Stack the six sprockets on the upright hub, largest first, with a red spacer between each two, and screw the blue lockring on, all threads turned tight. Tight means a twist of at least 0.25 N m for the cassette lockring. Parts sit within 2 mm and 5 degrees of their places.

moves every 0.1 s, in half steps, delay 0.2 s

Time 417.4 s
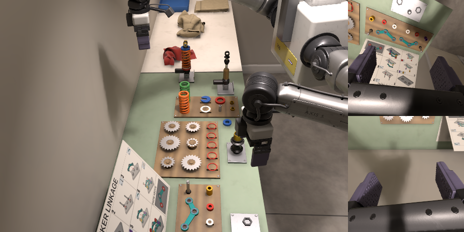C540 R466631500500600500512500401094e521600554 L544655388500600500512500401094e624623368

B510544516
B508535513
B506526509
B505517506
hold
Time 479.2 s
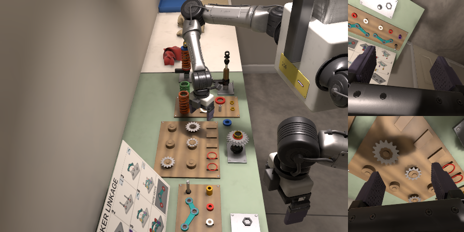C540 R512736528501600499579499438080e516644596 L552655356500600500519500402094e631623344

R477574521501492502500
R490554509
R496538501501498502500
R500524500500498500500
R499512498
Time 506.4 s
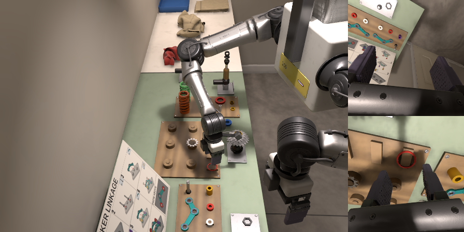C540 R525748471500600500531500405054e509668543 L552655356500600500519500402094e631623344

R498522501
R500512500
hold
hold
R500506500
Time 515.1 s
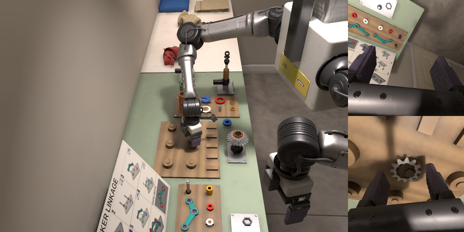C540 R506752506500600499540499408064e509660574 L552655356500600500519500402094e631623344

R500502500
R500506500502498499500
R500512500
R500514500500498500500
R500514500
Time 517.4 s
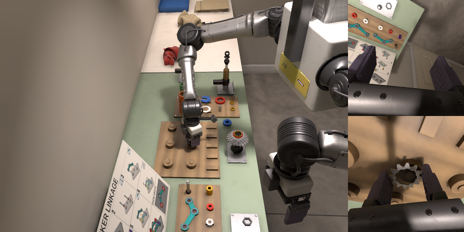C540 R506749506501600500542500409052e509659575 L552655356500600500519500402094e631623344

R561424482503500495500
R579438479503498495500
R590454474503498495500e490480472
R596468472502498493500
R600480471
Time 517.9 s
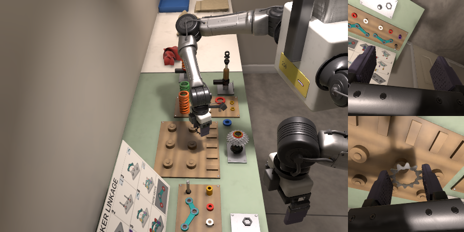C540 R523732501504600502543500410052e507651573 L552655356500600500519500402094e631623344

R600488471501498496500
R595494475503498495500
R581500477
R560506483501500496500
R540510488
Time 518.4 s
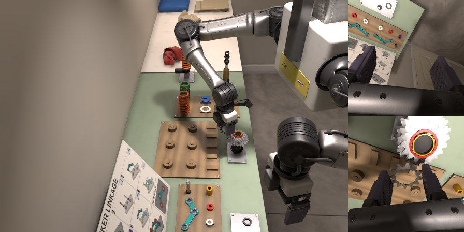C540 R545729495508600504544501410052e506655559 L552655356500600500519500402094e631623344

R521514494
R510516497
hold
hold
hold
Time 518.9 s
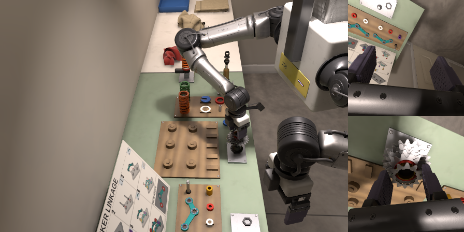C540 R553732493509599504544500410052e506659555 L552655356500600500519500402094e631623344

hold
R500504500
R500508500
R500508500
R502504501
R502502501
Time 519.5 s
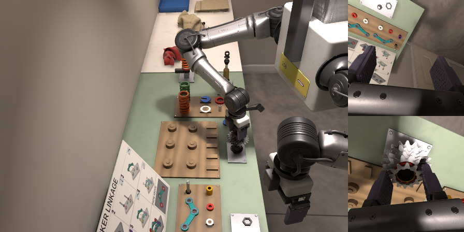C540 R553733493509599504544500410052e507660555 L552655356500600500519500402094e631623344

R505502503
R504502501499500502500
R502502501496500507500
R502504501495500512500
R500504500493500512500
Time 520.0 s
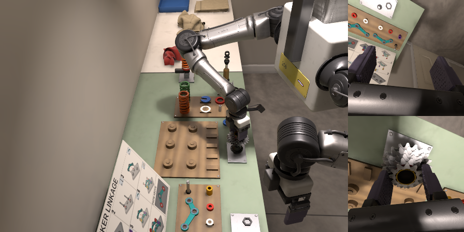C540 R554733493507600504544500410052e507661555 L552655356500600500519500402094e631623344

R500504500496500507500
R498502501
hold
hold
R498502501501500502510
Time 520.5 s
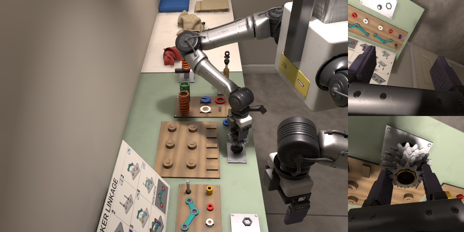C540 R553734493501600500544500410052e507662555 L552655356500600500519500402094e631623344

R498502501501500502508
R500502500500500500500
hold
R500500500
hold
hold
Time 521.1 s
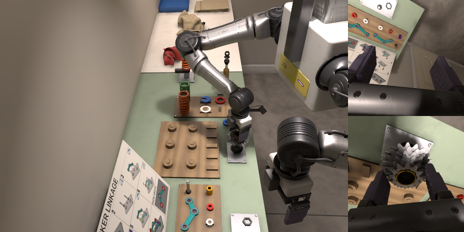C540 R553734493500600500544500410060e507662555 L552655356500600500519500402094e631623344

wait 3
R500492500e498490494
R501484502500500500493
R499478517
R497480540
R495488570
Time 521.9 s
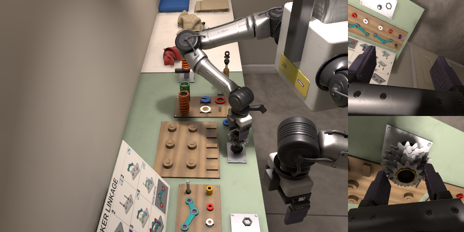C540 R553731494500600500544500410060e506659556 L552655356500600500519500402094e631623344

R493498590
R492506600
R493512604
R493522604e552512635
R494532600e572532641
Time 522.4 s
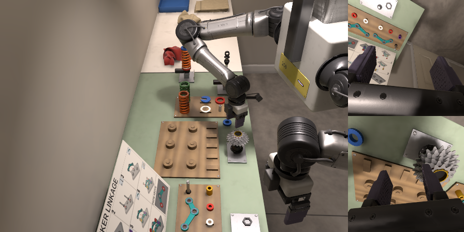C540 R552731514500600500544500410053e510655581 L552655356500600500519500402094e631623344

R496548593e583542630
R495560583e580534604
R493572562e563534567
R495572541e548540538
R497562520e530538516
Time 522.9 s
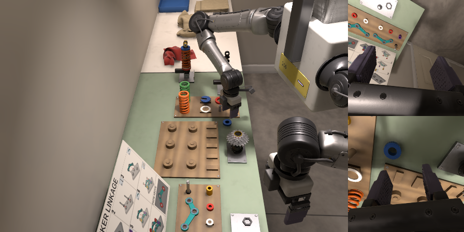C540 R550744539500600500544500410053e529664610 L552655356500600500519500402094e631623344

R501546510
R499528502
R498520501
R499510498
hold
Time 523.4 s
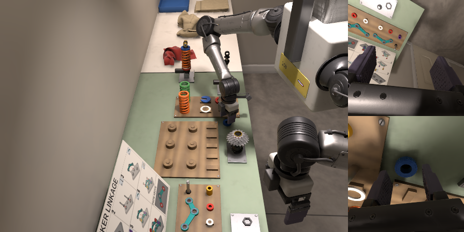C540 R550755542500600500544500410053e533670612 L552655356500600500519500402094e631623344

R500500500
hold
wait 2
R500512500
R500522500
R501524498
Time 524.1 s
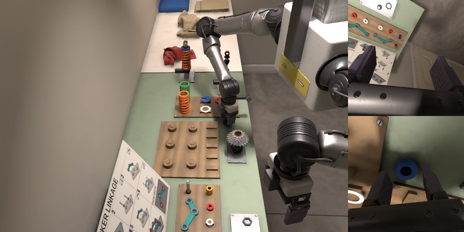C540 R549757542500600500544500410053e533671611 L552655356500600500519500402094e631623344

R500516500
R498512501
R500508500
R500504500
hold
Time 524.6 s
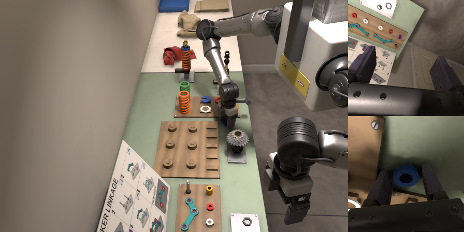C540 R550761542500600500544500410053e533673610 L552655356500600500519500402094e631623344

R498500501500500500475
hold
hold
hold
hold
hold
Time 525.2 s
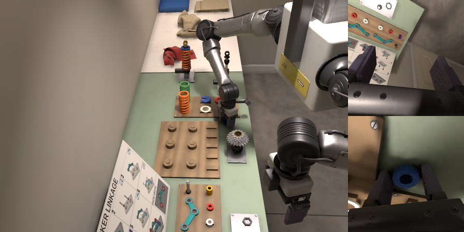C540 R549761542500600500544500410042e533673610 L552655356500600500519500402094e631623344

hold
hold
R502490499
R502480499
R499462498
R498444494502500501500
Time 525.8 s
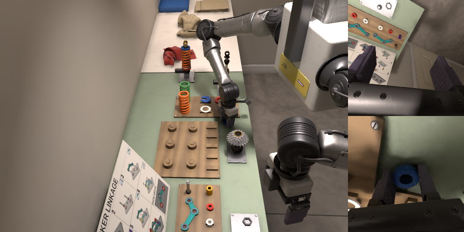C540 R550759542500600500544500410040e533672611 L552655356500600500519500402094e631623344

R501422481
R503410466505500503500e469472478
R503412447e453480453
R504422428504500501500e441492426
R508440412504500501500e433504399
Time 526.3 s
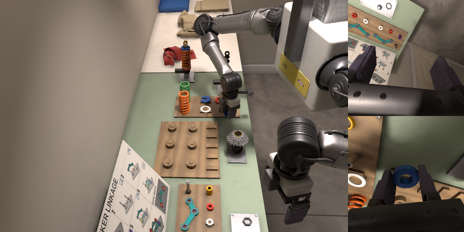C540 R550738533498600503544503410040e528666607 L552655356500600500519500402094e631623344

R507454402505500503500e435512377
R507470396505500503500
R509480393
R508490400502500501500
R507496410502500501500
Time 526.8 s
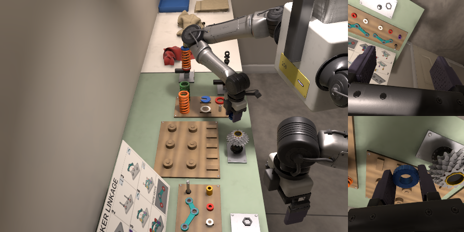C540 R552728507497600507544507410040e513669577 L552655356500600500519500402094e631623344

R505500432502500501500
R503504451
R502508472
R501512487500500500500
R501508496
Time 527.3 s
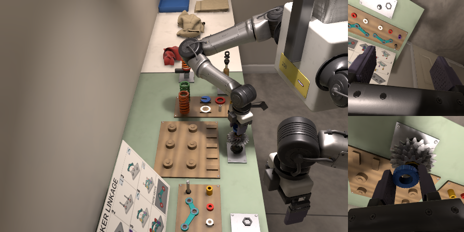C540 R553729494496600508544509411040e510672558 L552655356500600500519500402094e631623344

hold
hold
hold
R498504501
R498508501
R500508500
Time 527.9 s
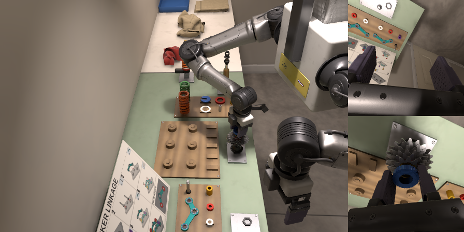C540 R553730493496600508544509411040e511673557 L552655356500600500519500402094e631623344

hold
R501502498
R503500495
R503500495495500497500
R501500498488500495500
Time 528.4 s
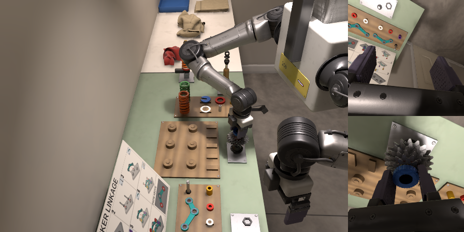C540 R553731493496600509544510411040e511674557 L552655356500600500519500402094e631623344

R500502500488500495500
R501502498488500495500
R500504500493500496500
hold
hold
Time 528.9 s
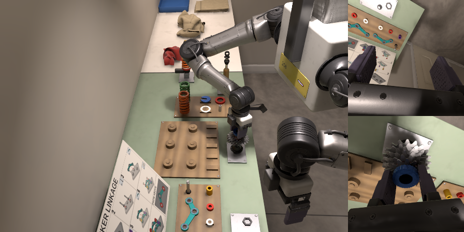C540 R553732493500600500544500410040e512675562 L552655356500600500519500402094e631623344

hold
R500502500500542500500
R500502500500586500500
R500502500500610500500
R500502500500612500500
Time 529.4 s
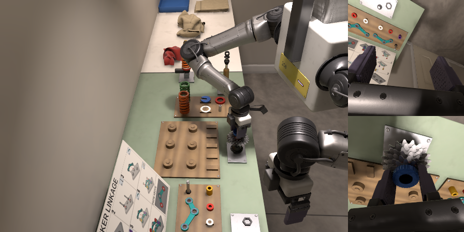C540 R553732493500600500517500401040e514678564 L552655356500600500519500402094e631623344

R500502500500612500500
R500502500500612500500
R499502498500612500500
R499502498500612500500
R499502498500612500500e525534507
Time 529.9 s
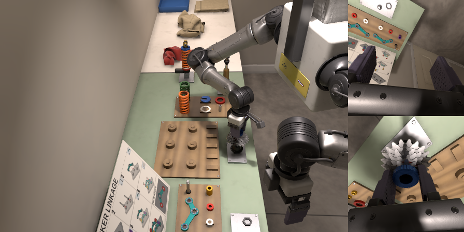C540 R553732493500600500421500439040e521691568 L552655356500600500519500402094e631623344

R499502498500612500500e518522505
R499502498498610501500e507508502
R499502496498610501500e500500500
R497502497500612500500e500500500
R497502497500612500500e502502499
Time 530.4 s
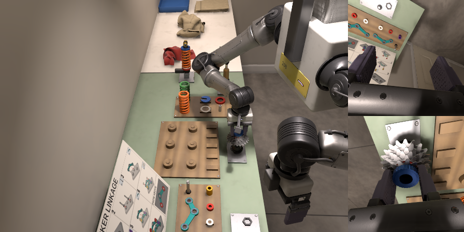C540 R554732493500600500405500532040e525696569 L552655356500600500519500402094e631623344

R497502497500612500500e498498499
R497502497500610500500e502504499
R497502497500610500500e504504501
R495502497501612502500e500500500
R496502499501612502500e496496499
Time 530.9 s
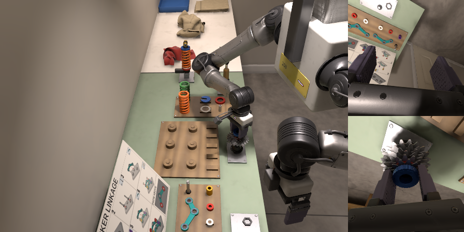C540 R554732493500600500465500594040e526696569 L552655356500600500519500402094e631623344

R496502499500612500500e504506501
R496502499500612500500
R496502499501604502500
R496502499501568502500
hold
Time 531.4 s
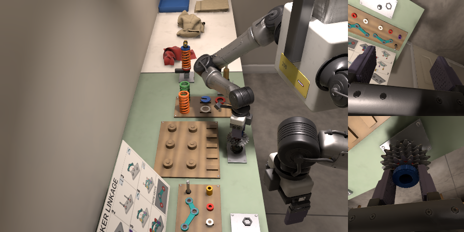C540 R554732493500600500558500582040e530701570 L552655356500600500519500402094e631623344

R496502501500506500500
hold
R496502501501500502510
R496502501501500502508e496494499
hold
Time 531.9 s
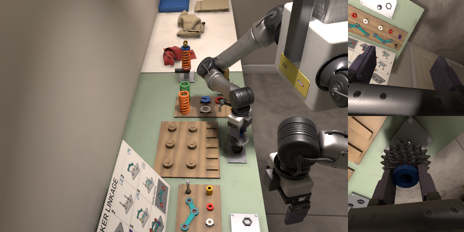C540 R554732493500600500567500574040e531703570 L552655356500600500519500402094e631623344

hold
hold
hold
R500500500500492500500
R500500500500456500500
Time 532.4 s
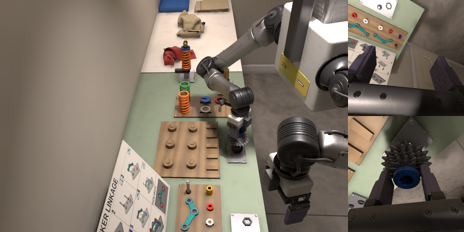C540 R553732493500600500567500574048e531702570 L552655356500600500519500402094e631623344

R498500501500418500500
R498500501500396500500
R500500500500392500500e458448491
R500500500500392500500
R500498500500392500500
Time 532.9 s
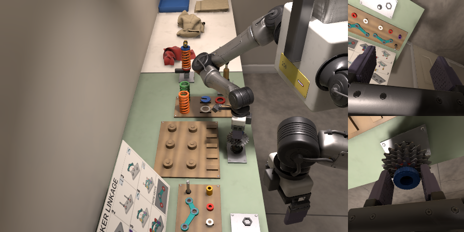C540 R553732493500600500506500600048e523693569 L552655356500600500519500402094e631623344

R500498500502392499500
R500500500500392500500
R500500500500392500500e470448484
R500500500500390500500
R500500500500390500500
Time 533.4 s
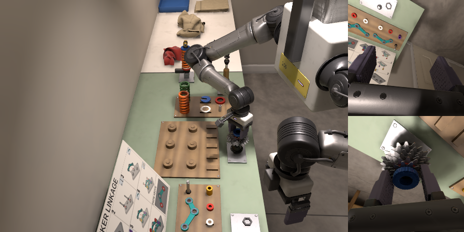C540 R553732493500600500421500561048e515681565 L552655356500600500519500402094e631623344

R500500500500392500500
R500498500500392500500e478450475
R500498500500392500500
R500500500500392500500
R500500500502392499500e483448470
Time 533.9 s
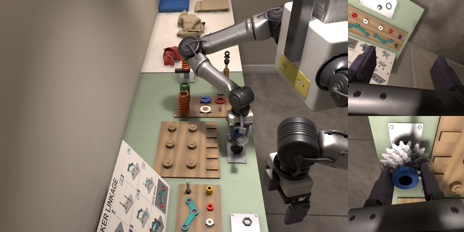C540 R553732493500600500408499460048e509668559 L552655356500600500519500402094e631623344

R500500500502390499500
R500500500500392500500
R500500500499392498500
R500500500500392500500e491446463
R498500499500390500500
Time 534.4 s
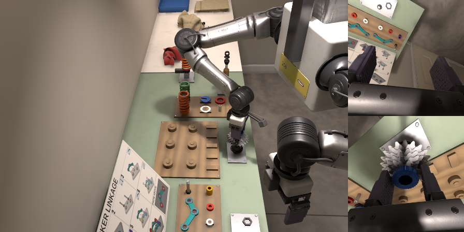C540 R553732493500600500482500402048e505656552 L552655356500600500519500402094e631623344

R500500500500390500500
R500498500500392500500
R500498500500392500500e503446453
R500500500502392499500e500462471
R500500500502392499500e501482483
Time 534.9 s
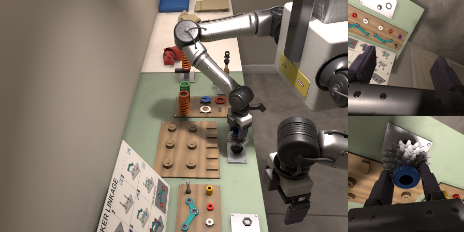C540 R553732493500600500572500430048e505642542 L552655356500600500519500402094e631623344

R501500502500392500500e500494494
R500500500500398500500e498504507
R499500498500434500500
R500500500500474500500
R500500500
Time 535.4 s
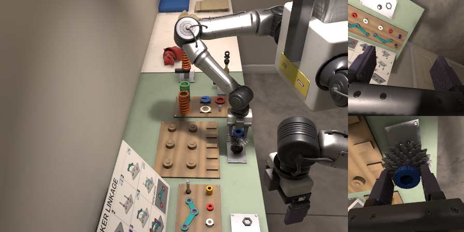C540 R553732493500600500600500500048e505640540 L552655356500600500519500402094e631623344

R500500500500500500480
hold
hold
hold
hold
hold
